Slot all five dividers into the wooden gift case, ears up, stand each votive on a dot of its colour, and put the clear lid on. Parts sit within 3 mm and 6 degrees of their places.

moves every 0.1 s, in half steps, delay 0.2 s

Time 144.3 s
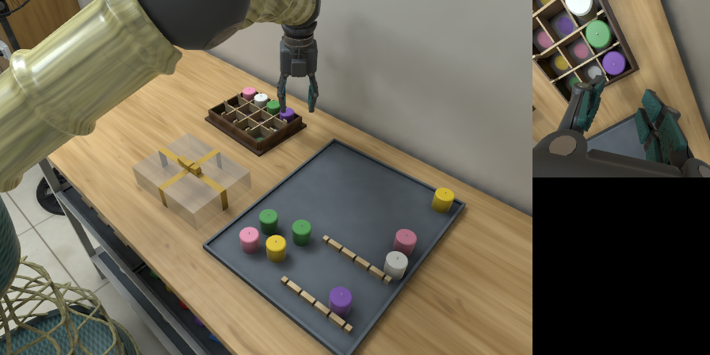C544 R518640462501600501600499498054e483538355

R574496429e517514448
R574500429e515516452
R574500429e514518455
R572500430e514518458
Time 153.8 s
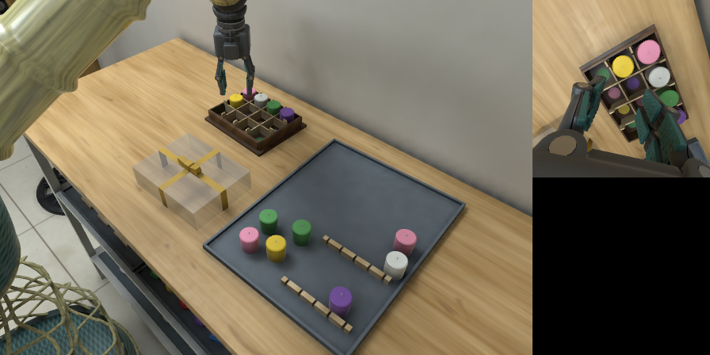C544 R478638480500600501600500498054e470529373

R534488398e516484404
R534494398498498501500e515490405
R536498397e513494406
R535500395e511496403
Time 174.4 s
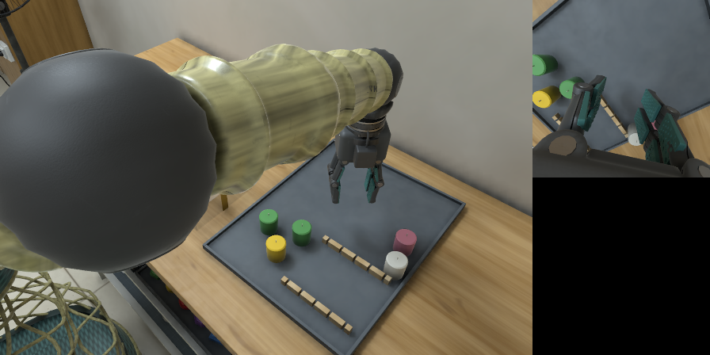C544 R539639385500600501600500500053e480537292

R548508413e494528448
R545514420
R538522430
R528526450499498498500
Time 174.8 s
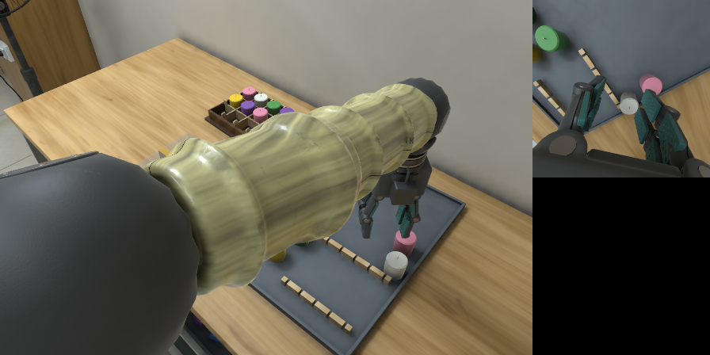C544 R550640365500600501600500500053e478543279

R516530468
R507526485
R502512496
hold
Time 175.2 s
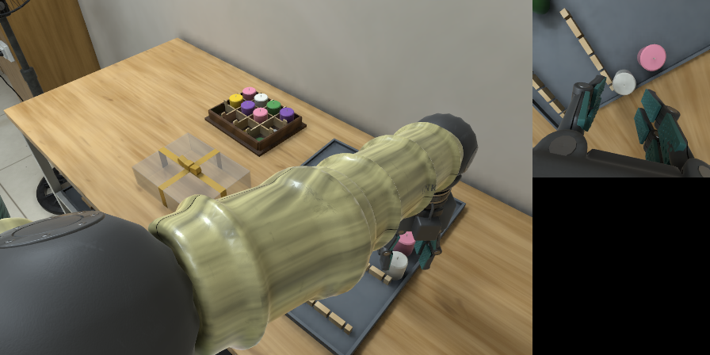C544 R556646355500600501600500501053e478548273

hold
hold
hold
R498512501
R497524502e508514501
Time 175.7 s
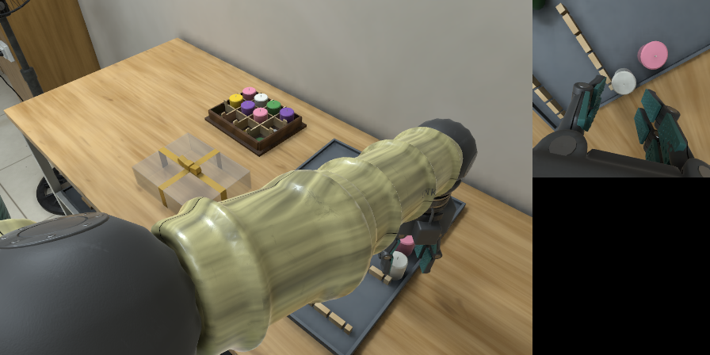C544 R556647355500600500600500501053e478548273

R500526503
R498520501
R498510501
R498502501500500500500
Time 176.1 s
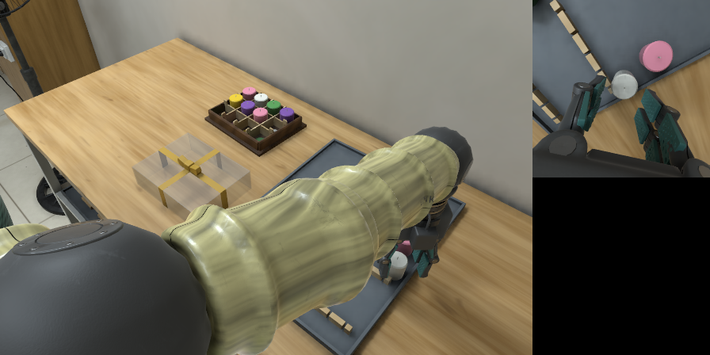C544 R556651355500600500600500501053e479550273

hold
R498498501500500500460
R498498501500500500460
R498498501500500500460
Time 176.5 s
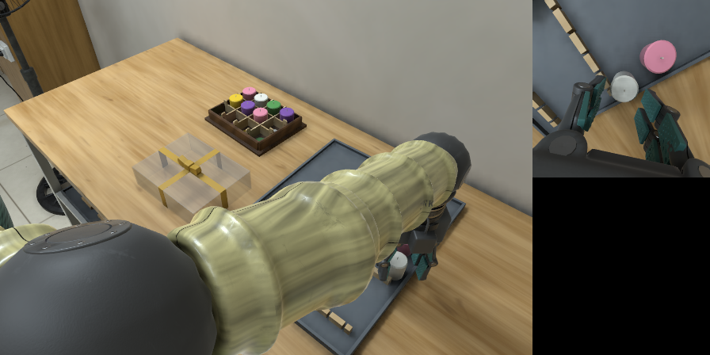C544 R556653355500600500600500501053e480550274

R498498501500500500490
R500498500500500500490
R500498500500500500490
hold
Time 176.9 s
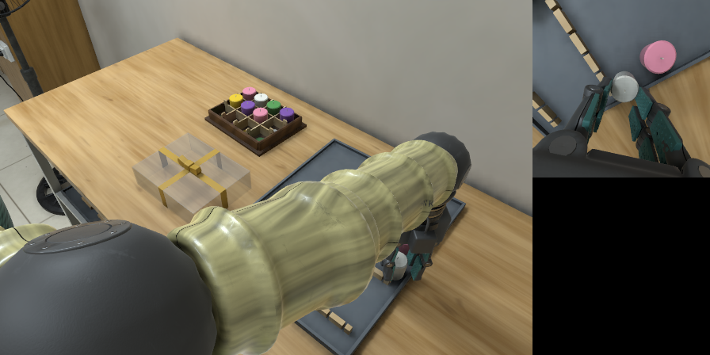C544 R556653355500600500600500501036e480550274

hold
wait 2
R498476501
R497450502
R495424506e485478493
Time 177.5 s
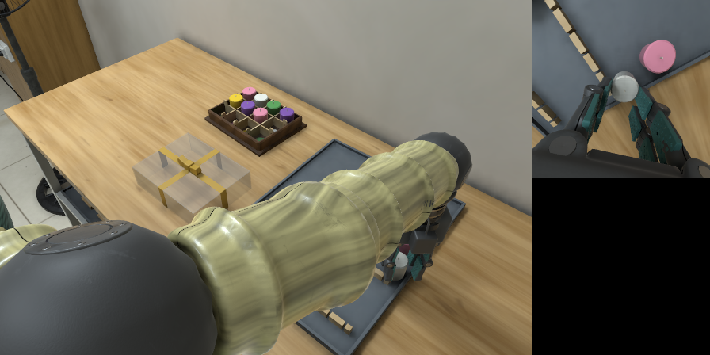C544 R556653355500600500600500501036e480550274

R492412513e483474497
R483416535e487466512
R472428557e493460528
R461448576e498460541
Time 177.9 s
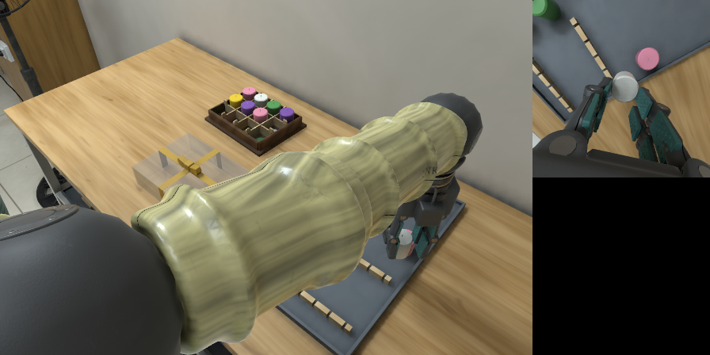C544 R555636357500600501600500501036e476546272

R455464587e501464549
R451480593500502500500e505468554
R451490593e506472555
R451496593e506476560
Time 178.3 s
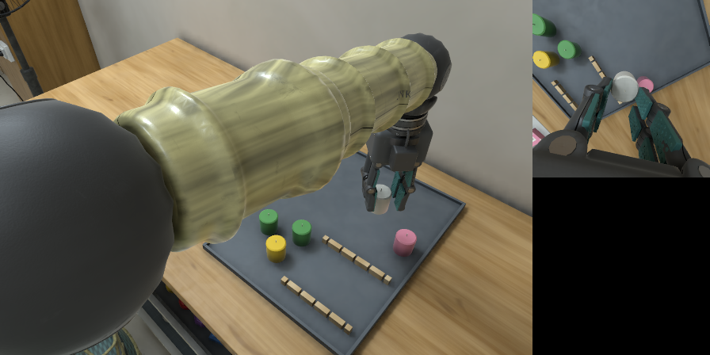C544 R546626374500600500600500501036e475537281

R450498594e506478562
R452498594
R452498594503500500500
R451500593e505482568
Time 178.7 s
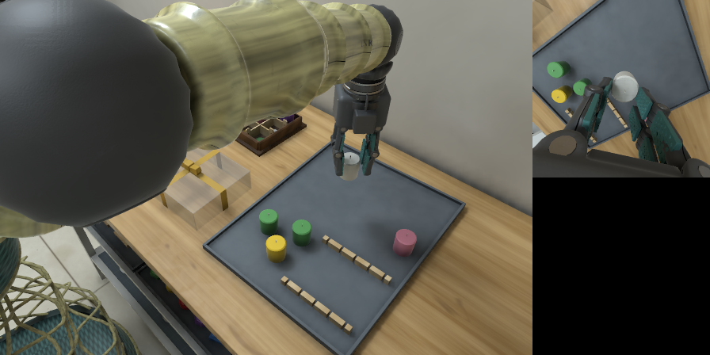C544 R536625394501600500600499500036e477531294

R450498594e504486569
R450500594502502499500e501486573
R452498594e500486574
R452498594e497488577
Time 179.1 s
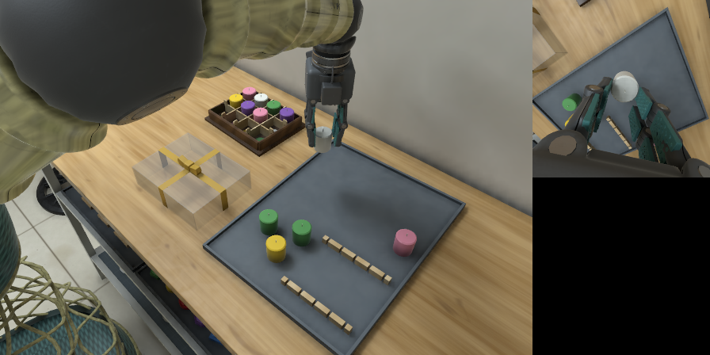C544 R525625415500600500600500500036e477526310

R451500593e495492578
R451502593e495494578
R452506594e495496581
R453514591503502500500e495502581
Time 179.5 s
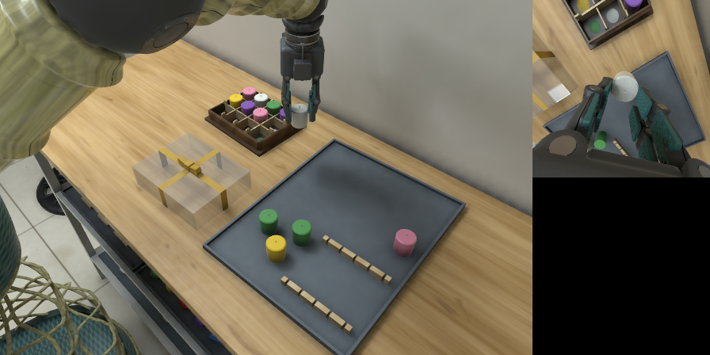C544 R514625436501600500600499499036e476524328

R455524587e493506579
R465536570e496512570
R472544553e502518558
R484544532e507520537
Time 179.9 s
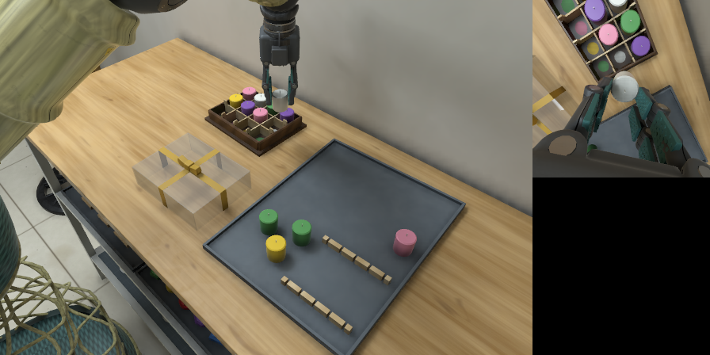C544 R504629455500600501600500498036e475524346

R493538515
R498522504
R497506500500500500500
hold
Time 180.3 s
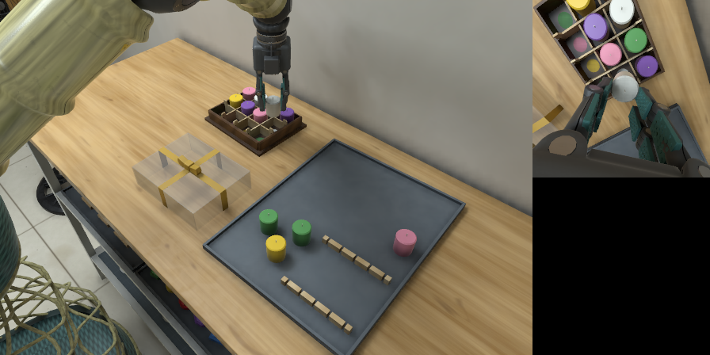C544 R501638461500600501600500498036e475527356

hold
R502512499
R502526499
R500538500
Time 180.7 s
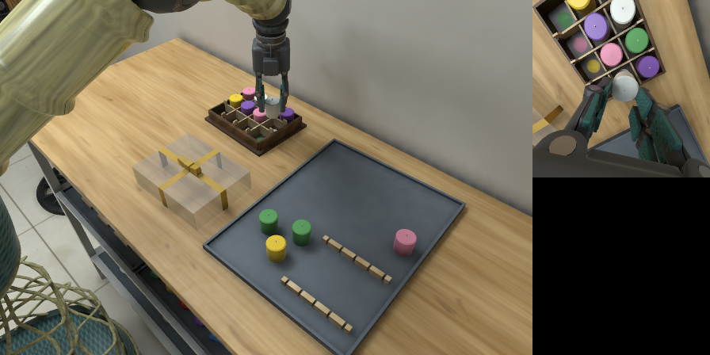C544 R501639461500600501600500498036e476528356

R500540500
R500538500
R500534500e508518511
R498528501e508514507
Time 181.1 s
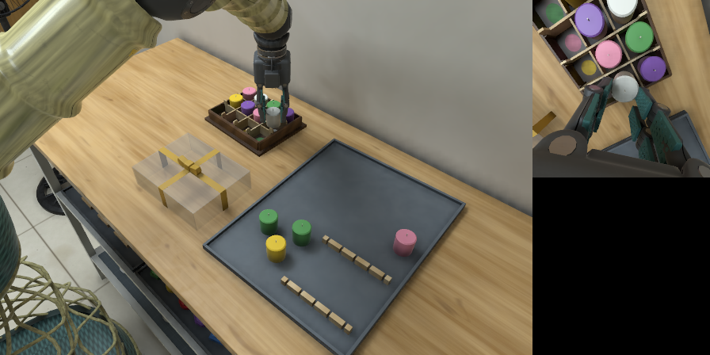C544 R501647461500600501600500498036e477530358

R498518501e504508505
Re502504503
hold
hold
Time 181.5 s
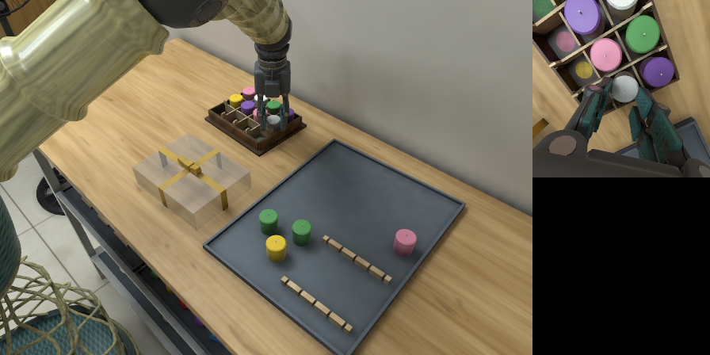C544 R501652461500600501600500498036e478533360

hold
R500500500499500498511
hold
hold
hold
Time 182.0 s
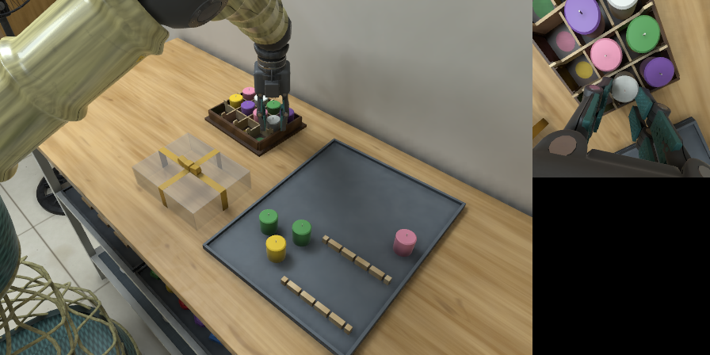C544 R501652461501600501600499498041e478533360

R499496498
R499478498
R499456496
R497438480
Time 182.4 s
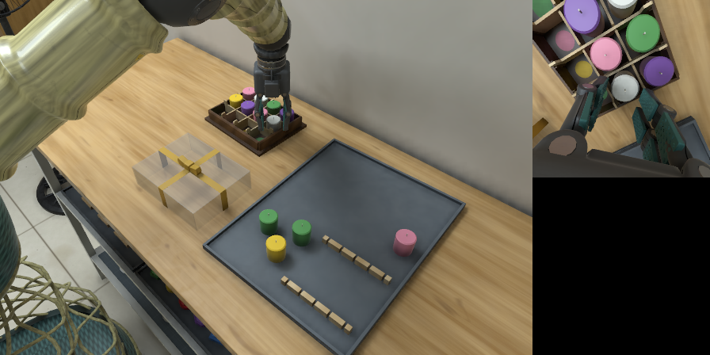C544 R501652461501600501600499498047e478533360

R497432458e492468441
R498440432
R498458412
R497474401498498501500
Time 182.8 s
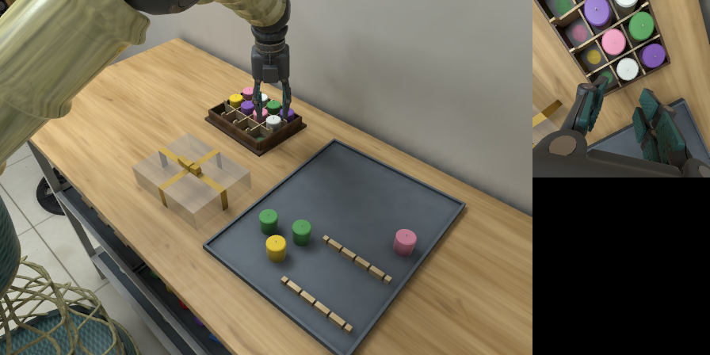C544 R500639455501600501600499498047e476527352

R496484399e497486401
R496492396
R496498396
R495500395498498501500
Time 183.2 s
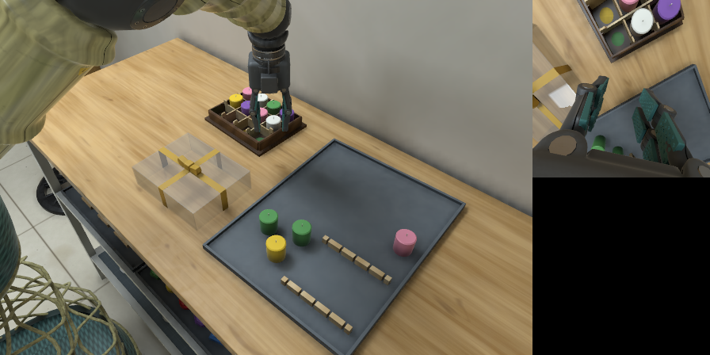C544 R500633433501600501600499499047e474521331

R495500395e491504400
R496504396
R496510396
R496516399497498502500
